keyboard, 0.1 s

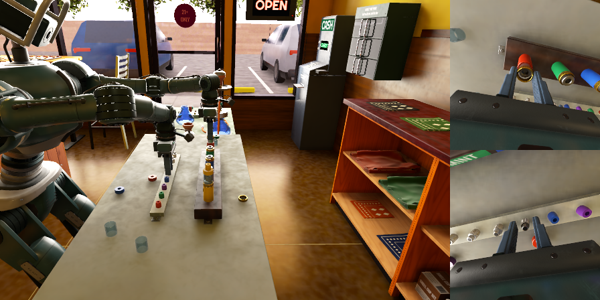R -197 471 905, 0 100 0, 3 0 -100, 29. L -54 391 1055, 0 100 0, 3 0 -100, 29. Base. Camera 506, 1 40 92, 100 -2 0

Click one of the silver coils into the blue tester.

R> f1 L> a1 f4 x8
